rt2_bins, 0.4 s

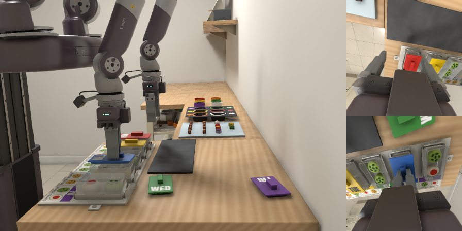R 209 -98 79, -1 0 -100, 0 -100 0, 13. L 266 232 111, 1 0 -100, 0 -100 0, 94. Base. Camera 448 -948 330, -9 98 -18, 100 9 -4

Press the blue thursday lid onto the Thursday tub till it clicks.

0 127 128 116 128 128 128 232 128 128 128 128 128 128 0 128 128 128
